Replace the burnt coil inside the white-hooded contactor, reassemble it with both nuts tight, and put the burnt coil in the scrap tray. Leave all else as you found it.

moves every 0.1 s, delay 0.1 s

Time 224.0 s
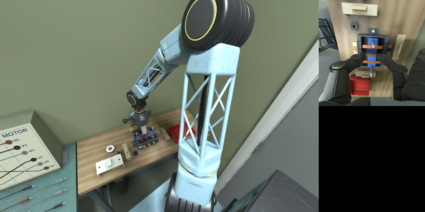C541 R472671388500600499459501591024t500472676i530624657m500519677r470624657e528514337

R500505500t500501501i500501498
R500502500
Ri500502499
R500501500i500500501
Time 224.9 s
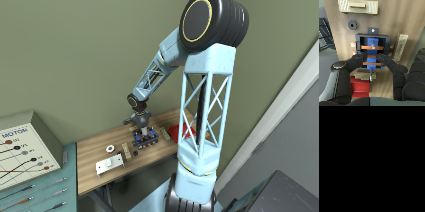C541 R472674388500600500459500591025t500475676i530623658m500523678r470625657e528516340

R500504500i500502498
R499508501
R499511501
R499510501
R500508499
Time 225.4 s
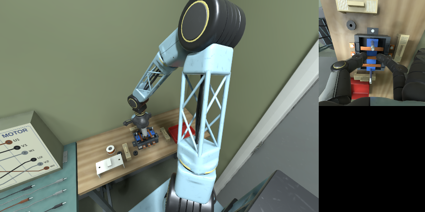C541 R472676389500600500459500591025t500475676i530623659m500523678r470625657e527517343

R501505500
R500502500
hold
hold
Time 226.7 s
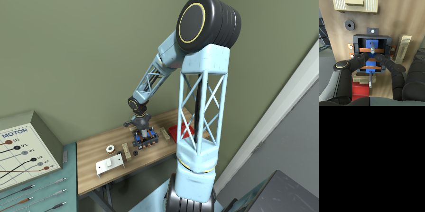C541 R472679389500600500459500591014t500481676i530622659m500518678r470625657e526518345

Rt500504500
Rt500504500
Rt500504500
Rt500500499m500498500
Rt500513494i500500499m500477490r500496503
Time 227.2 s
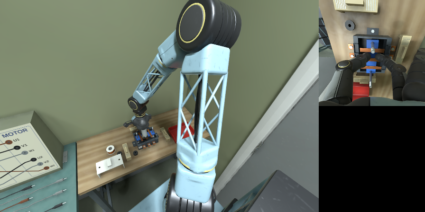C541 R472679389500600500459500591011t500485676i530622659m500519678r470625657e526518345

Rt500526485i500497502m500457475r500493506
R500501500t500536477i500494505m500445461r500493506
R500502500i500494505r500492506
R500503500i500495503r500492506
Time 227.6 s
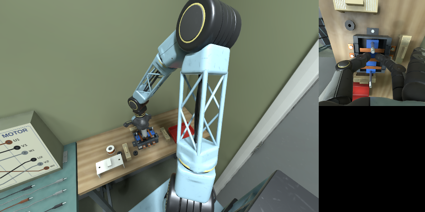C541 R472679389500600500459500591011t500485676i530615665m500519678r470619662e526518345

R500505500i500496503r500492506
R500506500i500496502r500492505
R501505500i500494504r500492505
R501503500i500496503r500492505
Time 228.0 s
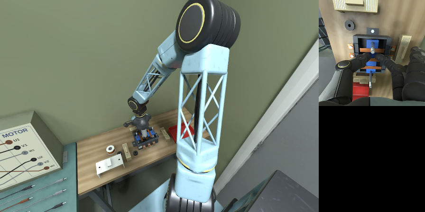C541 R472679389500600500459500591011t500485675i530610669m500519678r470610669e526518345

R500500500i500495503r500492505
R500495499i500498501r500493504
R500485499i500500499r500496502
R500475500i500499500
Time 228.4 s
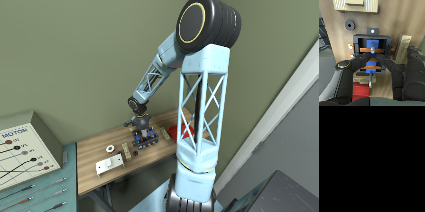C541 R472678389500600500459500591010t500485675i530604673m500519678r470600674e527517344

R501468500i500497502r500498500e508488475
R500466500i500494503
R501466500i500496502r500497501
R499470500
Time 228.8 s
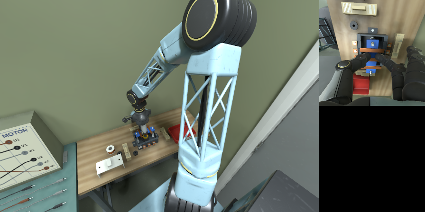C541 R472667389500600500459500591010t500485675i530601674m500519678r470597675e529513334

R493477498i500498501
R485485495
R470492489
R457497484e489503510
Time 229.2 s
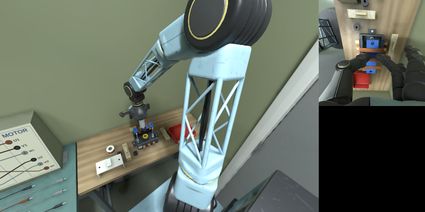C541 R469657388500600500459500591010t500485675i530598675m500519678r470595676e527510326

R448502480e488507520
R445505479e483509524
R444507479e477510524
R445509479e473511524
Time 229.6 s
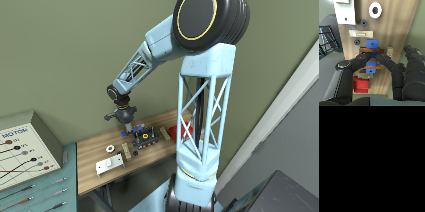C541 R450657381501600500459500591010t500485675i530597676m500519678r470595676e522512332

R447511479
R447512479
R446513480
R446515479e462518522
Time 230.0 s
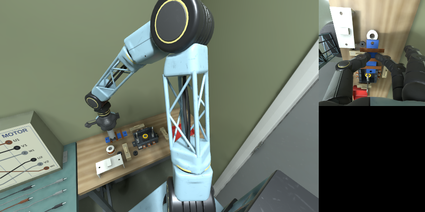C541 R429662373501600500459500591010t500485675i530597676m500519678r470595676e509517342

R446517479
R446519479
R447522480
R457525484
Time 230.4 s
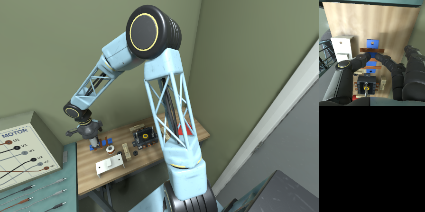C541 R407668365501600500459500591010t500485675i530597676m500519678r470595676e493524350

R471528489e469521513
R486532494
R496536498
R500531500
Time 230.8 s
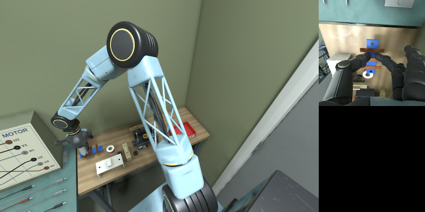C541 R393680360501600500459500591010t500485675i530597676m500519678r470595676e478533356

R501521500
R501510501
R500505500
hold
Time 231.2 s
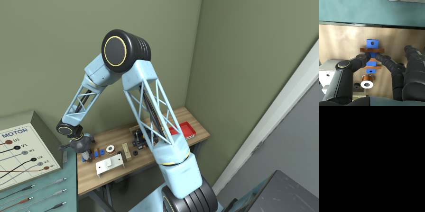C541 R393689360500600500459500591010t500485675i530597676m500519678r470595676e473538358

hold
Rt500535478m500446462
R500500500t500524486i500508496m500459476r500509496
R500499500t500503497i500516490m500485493r500517491
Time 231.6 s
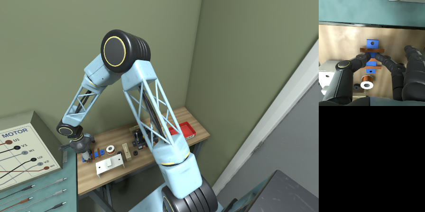C541 R393690360500600500459500591010t500485675i530597676m500519678r470595676e473537358

Rt500489500i500524484m500504499r500526483
Rt500488501i500520486m500507500r500521485
R500498500t500488501i500512490m500510501r500514489
R500493500t500494501m500505501
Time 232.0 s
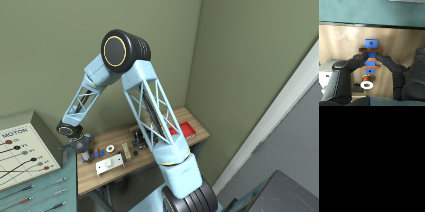C541 R393689360500600500459500591022t500476676i530621660m500522677r470621660e473537358

R501488500t500498500
R507483502500503500500
R516482506500506500500t500501500e520487495
R532480513500511500500e531481493
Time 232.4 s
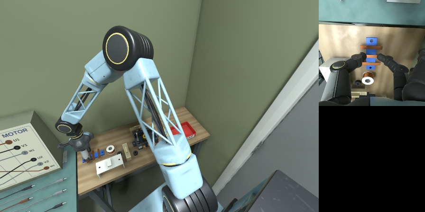C541 R395684361500600500461500592029t500473676i530624657m500525678r470625657e476535356

R546478518499516500500
R558476522499521500500
R564476524500524500500
R567477526500525500500e546473472
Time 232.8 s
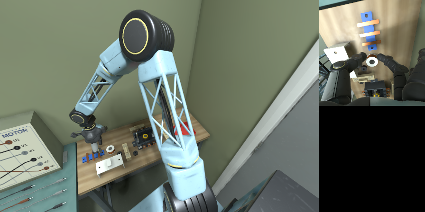C541 R414676368499600500484500599028t500473676i530624657m500525678r470625657e490526351

R567478526500524499500e544476471
R567479527499524499500e540479470
R567480526499525499500e534481468
R568482526500525499500e529484469
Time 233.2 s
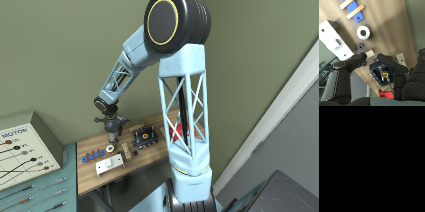C541 R441667377499600500518500598028t500473676i530624657m500525678r470625657e508515338

R567485526500524499500
R562489524500522499500
R554494521500519499500
R539501515500514499500
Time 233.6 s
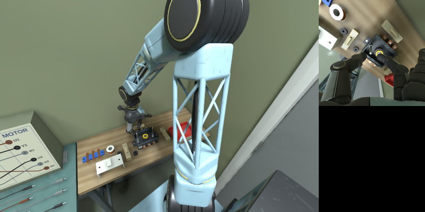C541 R467661387499600500549500587028t500473676i530624657m500525678r470625657e518509326

R525507510500509499500
R512517505
R504525501
R500530500500500500500
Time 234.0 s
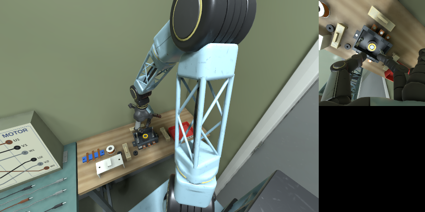C541 R476666390500600500558500581028t500473676i530624657m500525678r470625657e521510327

R499528500e499511526
R500520500
R500511500
R500504499
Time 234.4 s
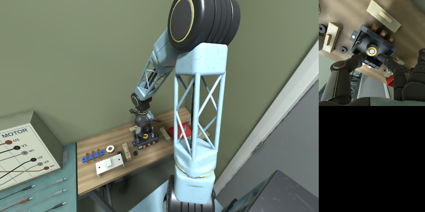C541 R476675390500600500558501581028t500473676i530624657m500525678r470625657e520514336

hold
hold
hold
R499504501
R499508501
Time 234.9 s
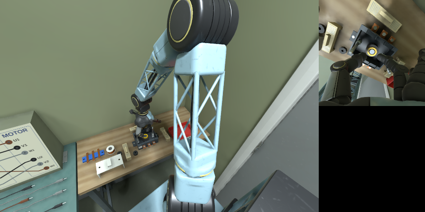C541 R476676390500600500558500581028t500473676i530624657m500525678r470625657e520514337

R499511501500500499500
R500510500
R500508500
R500505500
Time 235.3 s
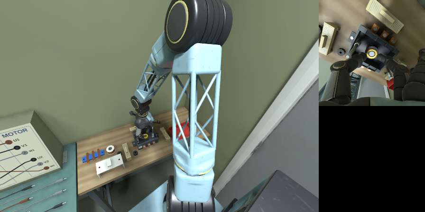C541 R475680390500600500558500581028t500473676i530624657m500525678r470625657e518516341

hold
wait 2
Rt500502500m500498500
Rt500505500m500495500
Rt500505500
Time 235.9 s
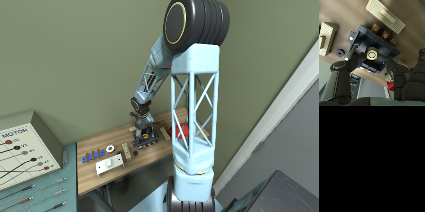C541 R475681390501600500558500581028t500474676i530624657m500525678r470625657e518516342

R500501500t500505500m500495500
Rt500505500m500495500
Rt500505500m500495500
Rt500505500m500501500
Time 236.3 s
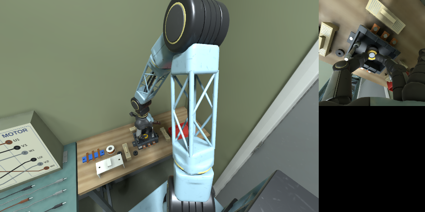C541 R476681390501600500558500581017t500479676i530624657m500519678r470625657e518516342

Rt500505500m500501500
Rt500505500
Rt500505500
Rt500505500
Rt500501499m500498499
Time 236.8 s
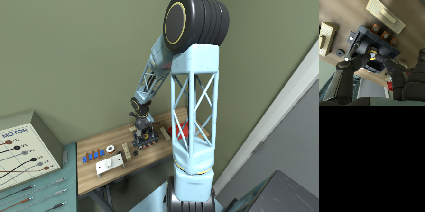C541 R475681390500600500558500581011t500486676i530624657m500520679r470625657e518516342

Rt500514493i500497503m500476490r500496503
Rt500527484i500494505m500457475r500493506
Rt500537476i500493506m500445461r500493506
R501501500i500492506r500492506
R501503500i500492506r500492506
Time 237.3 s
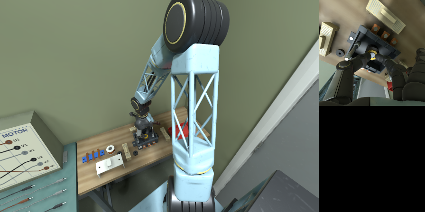C541 R475681390500600500558500581010t500486676i530619661m500520678r470619662e518516342

R500505500i500492506r500492506
R500506500i500492505r500492505
Ri500492505r500492505
Ri500492505r500492505
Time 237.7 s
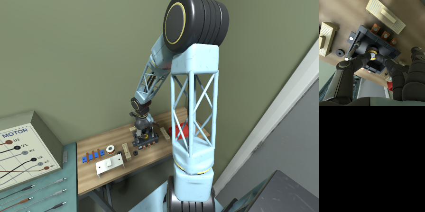C541 R475681390500600500558500581010t500486676i530610668m500520678r470610669e518516343

R501504500i500492505r500492505
R501502500i500491504
R501500500
R501497500i500495502r500499500
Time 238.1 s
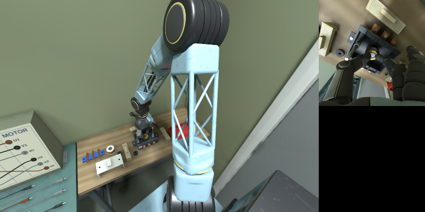C541 R475681390500600500558500581010t500486676i530600674m500520678r470600674e518516342

R500493500
R500490500
R500489500r500498501
R501492501
